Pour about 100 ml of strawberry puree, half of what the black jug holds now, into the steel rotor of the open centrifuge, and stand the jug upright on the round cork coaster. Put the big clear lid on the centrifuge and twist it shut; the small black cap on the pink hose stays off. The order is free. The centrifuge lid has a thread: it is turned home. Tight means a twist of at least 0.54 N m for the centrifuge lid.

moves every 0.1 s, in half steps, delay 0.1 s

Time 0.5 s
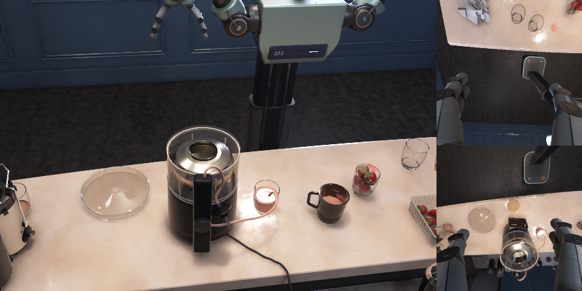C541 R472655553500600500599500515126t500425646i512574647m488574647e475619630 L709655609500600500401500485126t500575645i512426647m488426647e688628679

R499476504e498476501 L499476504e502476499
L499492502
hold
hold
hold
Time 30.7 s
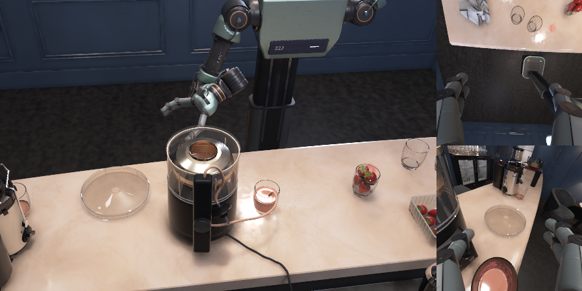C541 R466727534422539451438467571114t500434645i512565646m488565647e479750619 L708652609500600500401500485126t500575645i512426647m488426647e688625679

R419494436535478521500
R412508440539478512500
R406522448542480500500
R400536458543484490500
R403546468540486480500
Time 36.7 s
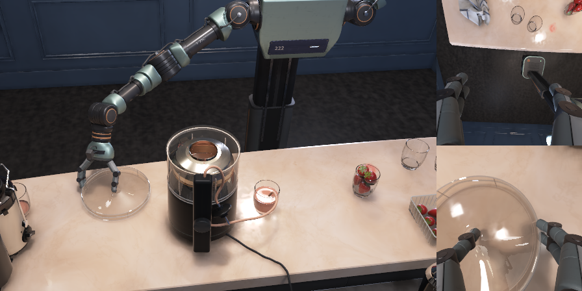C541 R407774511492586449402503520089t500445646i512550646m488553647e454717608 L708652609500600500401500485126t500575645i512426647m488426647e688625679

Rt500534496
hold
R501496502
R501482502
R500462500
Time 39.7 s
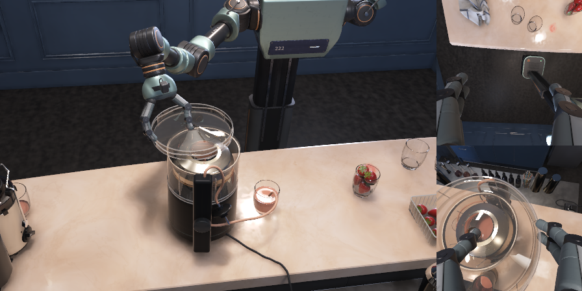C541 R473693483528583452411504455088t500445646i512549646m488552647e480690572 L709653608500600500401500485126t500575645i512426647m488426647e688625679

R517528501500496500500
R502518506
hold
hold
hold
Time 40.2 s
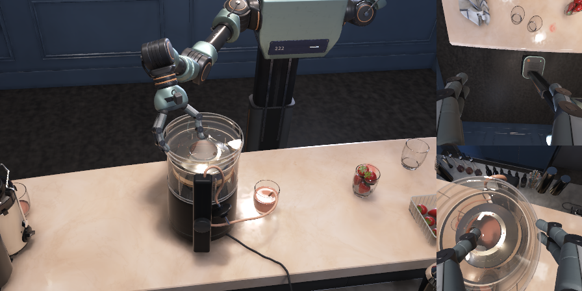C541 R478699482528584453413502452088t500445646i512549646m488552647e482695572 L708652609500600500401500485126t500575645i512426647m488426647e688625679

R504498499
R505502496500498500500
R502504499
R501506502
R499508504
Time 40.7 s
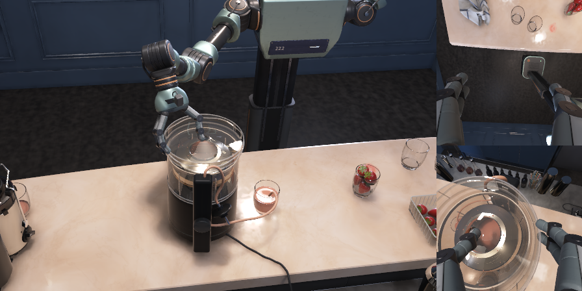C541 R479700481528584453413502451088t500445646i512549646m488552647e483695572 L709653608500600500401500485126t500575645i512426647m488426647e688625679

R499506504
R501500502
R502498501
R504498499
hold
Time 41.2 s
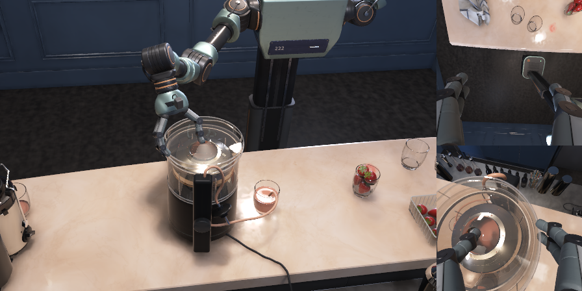C541 R479702480528584453413502451088t500445646i512549646m488552647e483695572 L708652609500600500401500485126t500575645i512426647m488426647e688625679

R502496501
hold
hold
R503498503502506499500
R503500503502508499500
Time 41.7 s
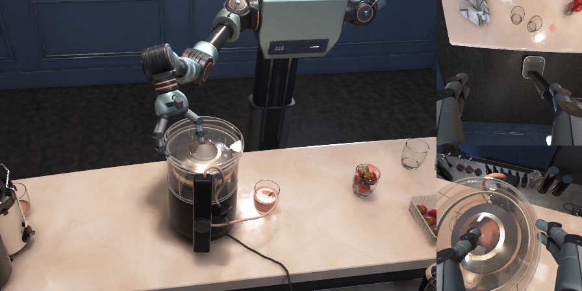C541 R479702480528584454413502451088t500445646i512549646m488552647e483695572 L708652609500600500401500485126t500575645i512426647m488426647e688625679

R502500501499502498500
R504500499499496498500
R505500496500492500500
R507500496500492500500
R506498498500498500500
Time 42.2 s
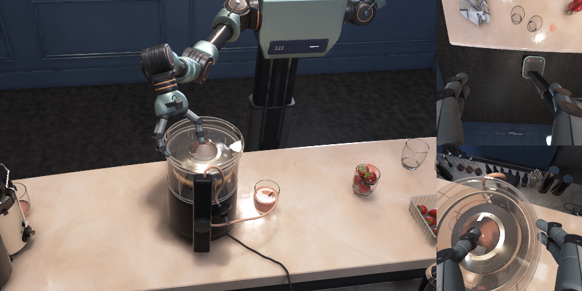C541 R479702480529584454414503450088t500445646i512550646m488552647e483694571 L708652609500600500401500485126t500575645i512426647m488426647e688625679

R505498503500506500500
R504500505500510500500
R502500506499510498500
R502498506499508498500
R503498503502506499500
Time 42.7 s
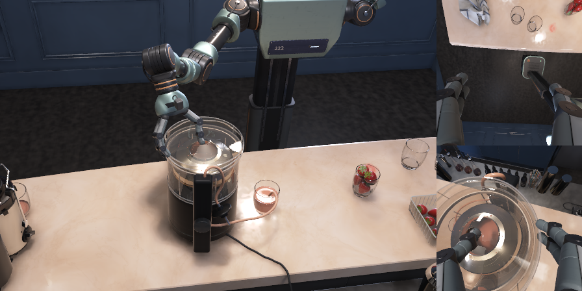C541 R479702480528584453412502452088t500445646i512550646m488553647e483696572 L708652609500600500401500485126t500575645i512426647m488426647e688625679

hold
hold
R502500501500502500500
R504500499500500500500
R504502499499498498500
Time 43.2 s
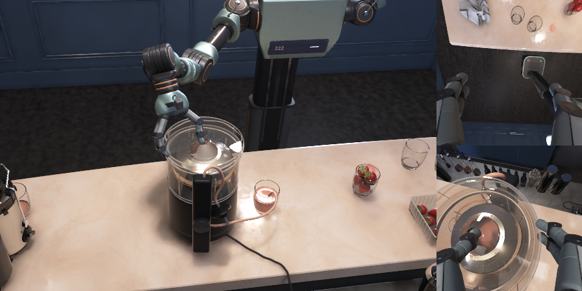C541 R479702480528584453412502452088t500445646i512550646m488552647e483695572 L708652609500600500401500485126t500575645i512426647m488426647e688625679

R504502499499496498500
R504502499
R504504499
R504504501500500500500
R502504501
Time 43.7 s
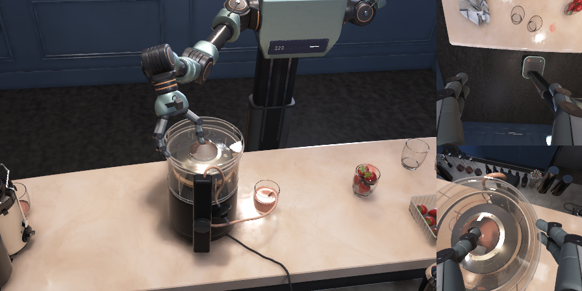C541 R479702480529584453413502451088t500445646i512550646m488552646e483695571 L708652609500600500401500485126t500575645i512426647m488426647e688625679

hold
hold
R502502501
R502500499502500499500
R504498499
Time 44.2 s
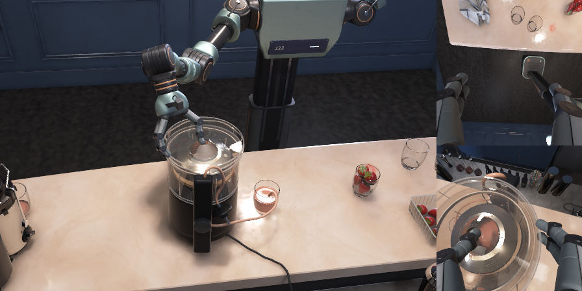C541 R479702480529584453413502451088t500445646i512549646m488552646e483694571 L708652609500600500401500485126t500575645i512426647m488426647e688625679

R504496499502498501500
hold
R502496501500502500500
R502496501500504500500
hold
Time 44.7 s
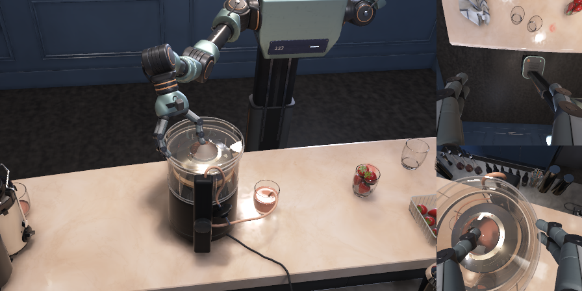C541 R479702479528585455413502451088t500445646i512549646m488552647e484693571 L708652609500600500401500485126t500575645i512426647m488426647e688625679

R502494501
hold
R502496501
hold
hold
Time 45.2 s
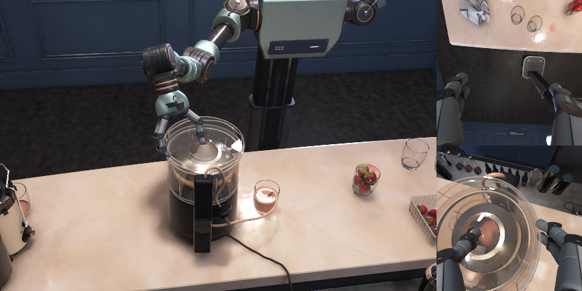C541 R479702479528585455413502451088t500445646i512549646m488552647e484693571 L708652609500600500401500485126t500575645i512426647m488426647e688625679

R501500504
R501502504498500499500
R501502504
R501504504498500499500
R502504501499498498500
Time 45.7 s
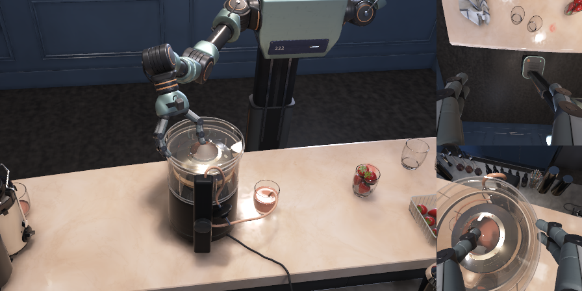C541 R479702480528584454413502450088t500445646i512549646m488552646e483695571 L708652609500600500401500485126t500575645i512426647m488426647e688625679

R502504499499494498500
R502504499499498498500
R499504504502506499500
R498504507502510499500
R498504507501510498500
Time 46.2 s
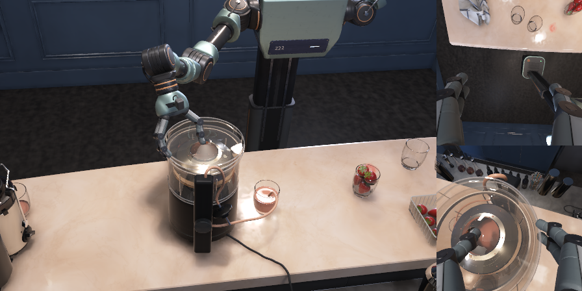C541 R479702479529583453413502450088t500445646i512549646m488552646e483695572 L708653609500600500401500485126t500575645i512426647m488426647e688625679

R499504504499504498500
R501502504500496500500
R501502504502494499500
R501504502502494499500
R499504504500498500500
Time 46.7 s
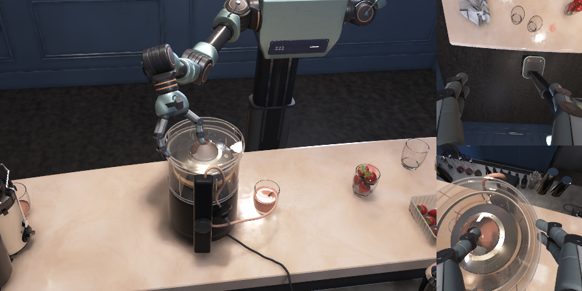C541 R479702480529583453413503451088t500445646i512549646m488552646e483695572 L708653609500600500401500485126t500575645i512426647m488426647e688625679

R500504506500502500500
hold
hold
hold
R499502504
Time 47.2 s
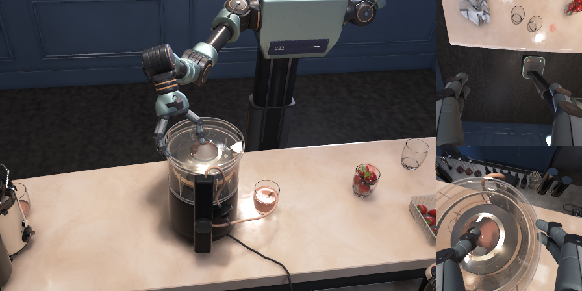C541 R479702480529583452413502452088t500445646i512549646m488552646e482696572 L708653609500600500401500485126t500575645i512426647m488426647e688625679

R499502502504498499500
R498502501504496499500
R499504498
R499504498502498499500
R498504501502500499500
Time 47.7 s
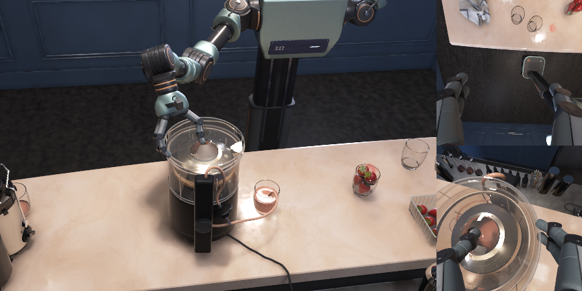C541 R479702479529584453413503451088t500445646i512549646m488552646e483694571 L709653609500600500401500485126t500575645i512426647m488426647e688625679

R496504501502504499500
R497504503502506499500
R495504506501508498500t500536496m500474498
R495504506501508498500
hold
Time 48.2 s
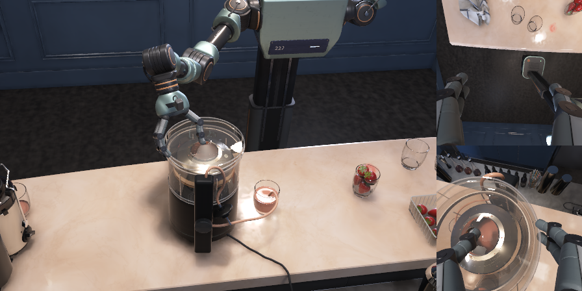C541 R479702480528584453412503453088t500445645i512549646m488552646e483696572 L709653609500600500401500485126t500575645i512426647m488426647e688625679

hold
hold
R496502501502502499500
R498502499502498499500
R498500499502496499500
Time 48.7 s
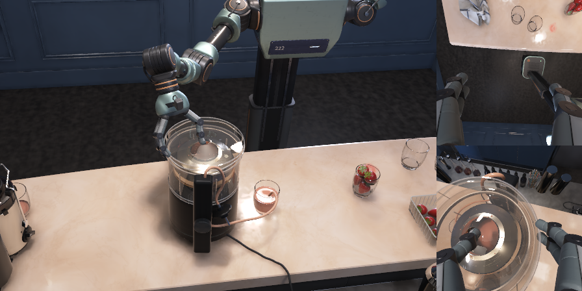C541 R479702480528584453412503453088t500445646i512549646m488552646e483695571 L709653609500600500401500485126t500575645i512426647m488426647e688625679

R498500499499496498500
hold
R498500501500500500500
R496500501502502499500
hold
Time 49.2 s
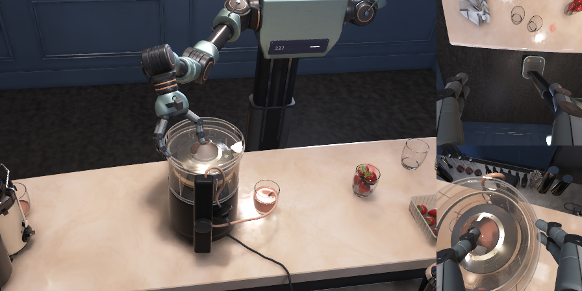C541 R479702479528584453412503452088t500445645i512549646m488552646e483694571 L709653609500600500401500485126t500575645i512426647m488426647e688625679

R496502501
hold
hold
R499500502500500500500t500519500i500486500m500487500
R501498502t500501500i500500501m500500501
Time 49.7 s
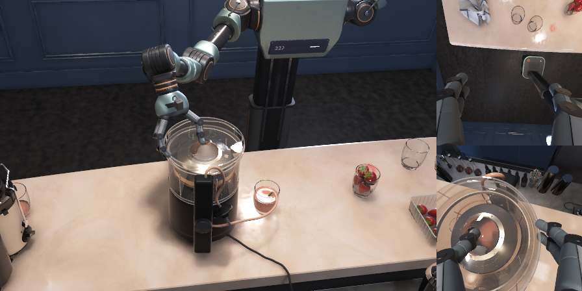C541 R479702479529584454412503452088t500445645i512549646m488552646e483694571 L709653609500600500401500485126t500575645i512426647m488426647e688625679

R501498502499502498500t500498500i500501500m500501500
Rt500497500i500502500m500502500
Rt500497500i500503500m500503500
Rt500494500i500509500m500507500
R501496504t500495500i500508500
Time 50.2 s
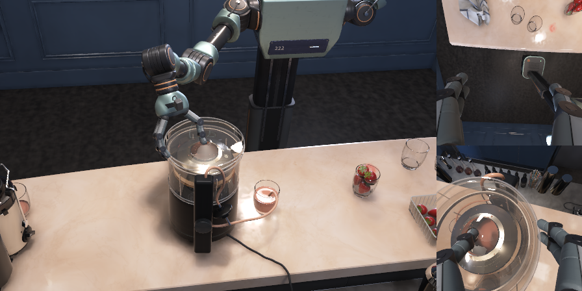C541 R479702479529584453412503452096t500441645i512552647m488555647e483695571 L708652609500600500401500485126t500575645i512426647m488426647e688625679

Rt500499500m500503500
Rt500501500
Rt500502500
Rt500507500i500496500m500497500
R499500504502500501500t500506500i500495500m500495500
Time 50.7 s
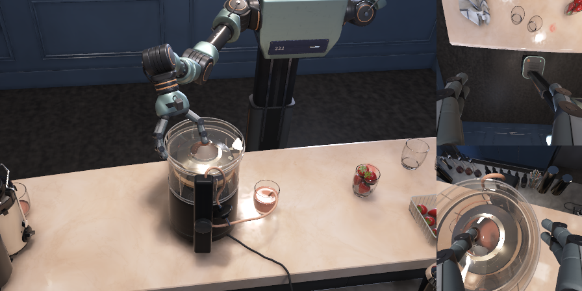C541 R479702479529584453412504452103t500439645i512559647m488560647e483695571 L708652609500600500401500485126t500575645i512426647m488426647e688625679

R497502505503500503500t500504500i500495500m500495500
Rt500498500i500495500m500495500
R497500505501500502500t500497500i500495500m500495500
Ri500495500m500499500
Ri500495500
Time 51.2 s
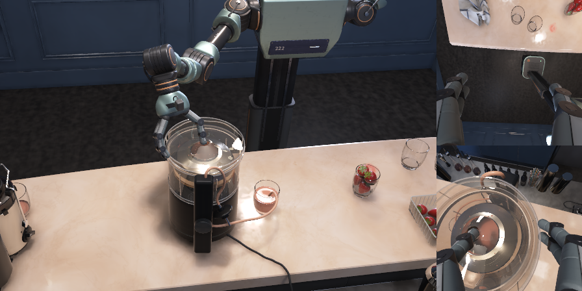C541 R479703480527585454412503452095t500441645i512552646m488554646e484695571 L709653609500600500401500485126t500575645i512426647m488426647e688625679

Rt500501500i500499500m500499500
R501498504t500514501i500492501m500490501
Rt500526500i500482500m500481500
Rt500536497i500473498m500473499
hold
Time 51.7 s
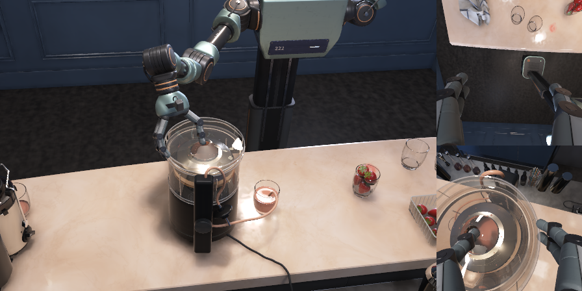C541 R479703480527585455412503452090t500444646i512550647m488553647e484695571 L708652609500600500401500485126t500575645i512426647m488426647e688625679

R499500504500504500500t500535496i500472497m500471498
R498500507499510498500
R497500511499516498500
R498500513500520500500
R498500513500522500500
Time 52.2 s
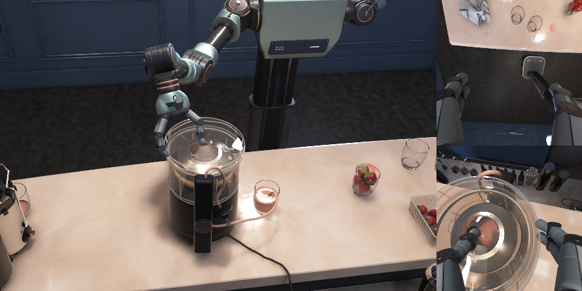C541 R478703481523584452408503460089t500445646i512549647m488552647e483699573 L708653609500600500401500485126t500575645i512426647m488426647e688625679

R498500513500522500500
R498500513500522500500
R498500513500522500500
R498500513500522500500
R498500513500520500500
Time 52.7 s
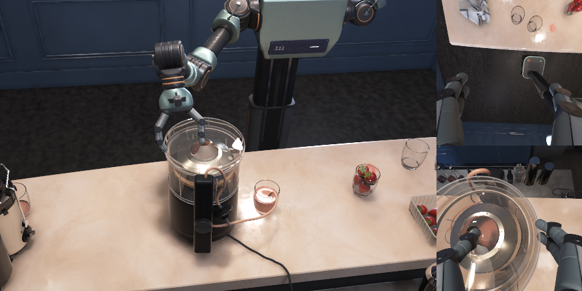C541 R478703484514584448402503479089t500445646i512549647m488552647e482704575 L708653609500600500401500485126t500575645i512426647m488426647e688625679

R500500513500518500500
R499500511500516500500
R498500509500514500500
R498500509500512500500
R500500506502510499500
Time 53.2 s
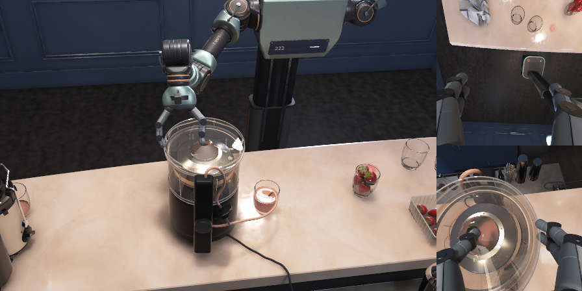C541 R478703486507584447400503492089t500445646i512549647m488552647e481707576 L709653609500600500401500485126t500575645i512426647m488426647e688625679

R499500504502508499500
R499500504500506500500
R499500504500506500500
R499500504500506500500
R499500504500506500500
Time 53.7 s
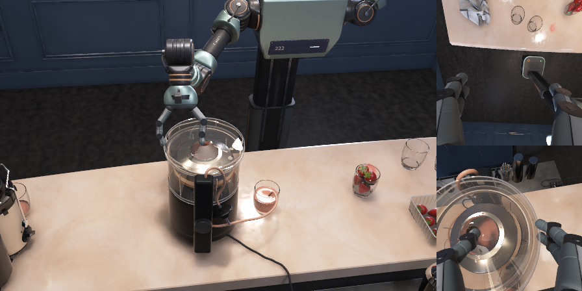C541 R478703487504585447400503497089t500445646i512549647m488552647e482708575 L709653609500600500401500485126t500575645i512426647m488426647e688625679

R499500504
R499500504500506500500
R499500504500506500500
R499500504500506500500
R499500504500506500500
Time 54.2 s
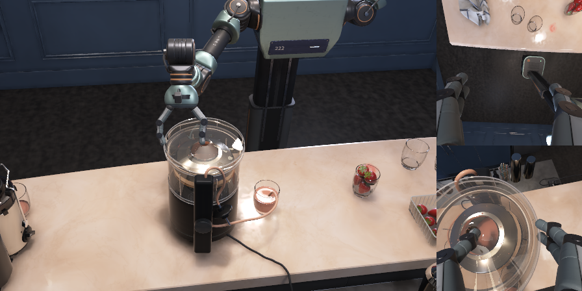C541 R478703487503584447400503499089t500445646i512549647m488552647e482708576 L709653609500600500401500485126t500575645i512426647m488426647e688625679

R500500506500508500500
R500500506500510500500
R500498508500512500500
R500498508500512500500
R500500508500512500500
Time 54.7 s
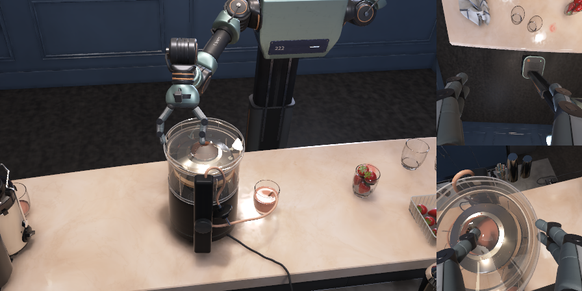C541 R478703488499584446400503505089t500445646i512549647m488552647e482709576 L709653609500600500401500485126t500575645i512426647m488426647e688625679

R500498508500514500500
R500498508500514500500
R499498504500500500500
hold
hold
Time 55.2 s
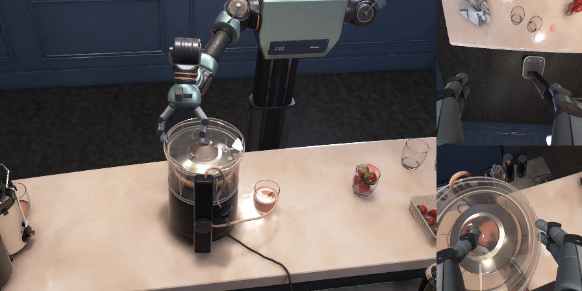C541 R478703488498584446400502508089t500445645i512549647m488552647e483710576 L708653608500600500401500485126t500575645i512426647m488426647e688625679

hold
hold
hold
R499498504500504500500
R499498504502504499500
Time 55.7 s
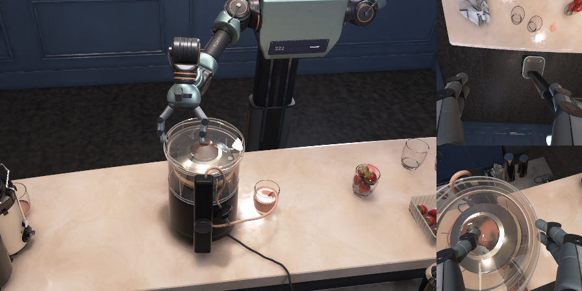C541 R478703488498584446400502508089t500445646i512549647m488552647e483710576 L708653609500600500401500485126t500575645i512426647m488426647e688625679

R499498504502504499500
hold
R500498506
hold
hold
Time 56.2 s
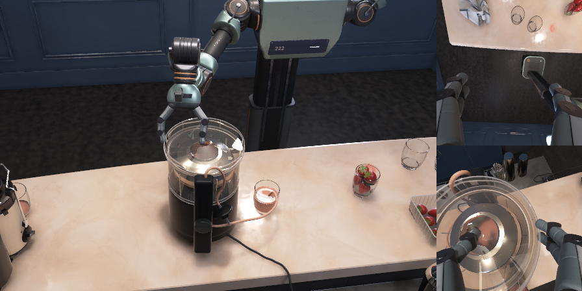C541 R478703488498585447400503509089t500445646i512549647m488552647e483709576 L708653608500600500401500485126t500575645i512426647m488426647e688625679

R499498504t500518500i500486500m500486500
Rt500501500i500500501m500500501
R501498504500502500500t500499500i500502500m500502500
Rt500498500i500502500m500503500
R499498502t500497500i500503500m500503500
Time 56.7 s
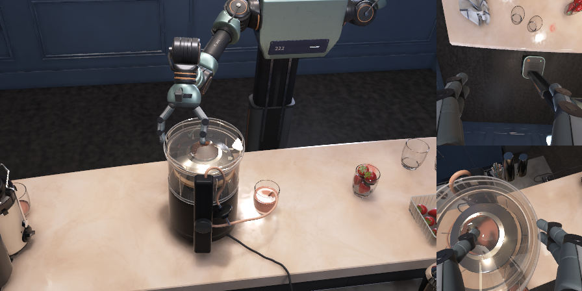C541 R478703489497585447400502509092t500444645i512551647m488554647e483709575 L708653609500600500401500485126t500575645i512426647m488426647e688625679

Rt500493500i500507500m500507500
Rt500495500i500507500m500505500
R499494502t500498500m500501500
R499480504t500501500i500502500
R499466504498500501500t500502500
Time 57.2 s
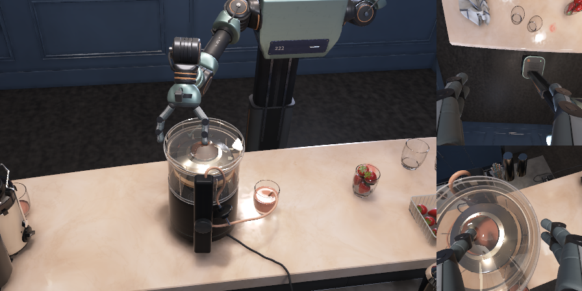C541 R478702489497585447400503510105t500438645i512559647m488560647e483709575 L708653609500600500401500485126t500575645i512426647m488426647e688625679

R502452506491500505500
R502442508484500509500
R507436517476500511500
R512434526473500514500
R518446539477500513500
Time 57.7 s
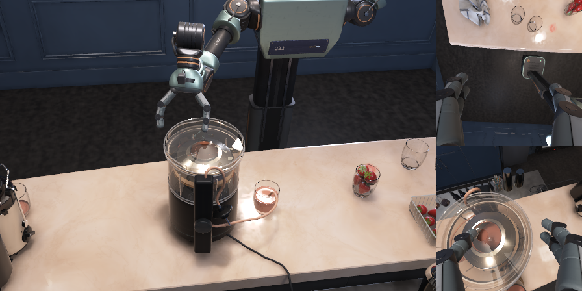C541 R479688490491576436401497510102t500440645i512559647m488559647e483708575 L709653608500600500401500485126t500575645i512426647m488426647e688625679

R520462546482500509500
R519478542485500506500
R516488533491500505500
R510494520494500502500
R502498508
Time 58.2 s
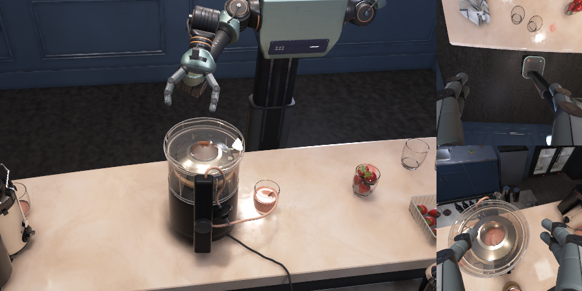C541 R483680499486566426401491511102t500440645i512559647m488559647e481712578 L709652609500600500401500485126t500575645i512426647m488426647e688625679

hold
hold
hold
hold
R497498505
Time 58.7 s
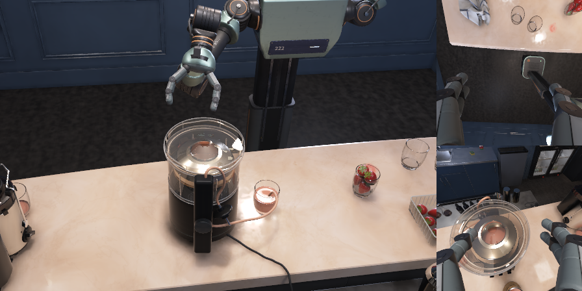C541 R484680500486565426401491511102t500440645i512559647m488559647e480712578 L708653609500600500401500485126t500575645i512426647m488426647e688625679

hold
hold
hold
hold
hold
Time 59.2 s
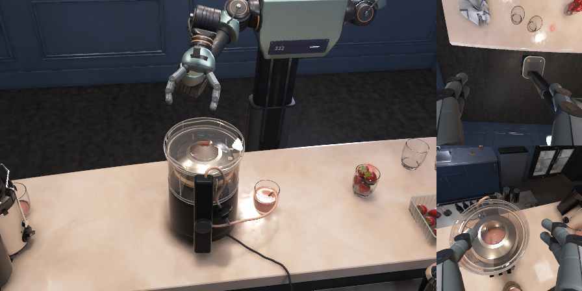C541 R484680500486565426401491511102t500440645i512559647m488559647e480712578 L708653609500600500401500485126t500575645i512426647m488426647e688625679

R499498502
hold
hold
hold
hold
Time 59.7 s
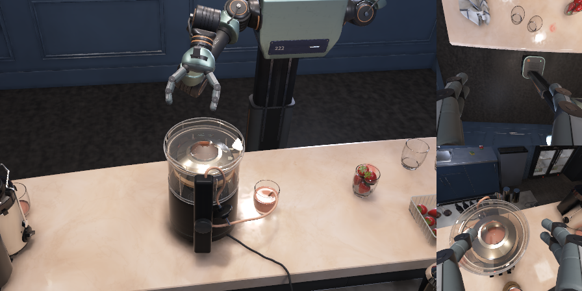C541 R484680500486565426401491511102t500440645i512559647m488559647e480712578 L709653609500600500401500485126t500575645i512426647m488426647e688625679

hold
hold
hold
hold
hold
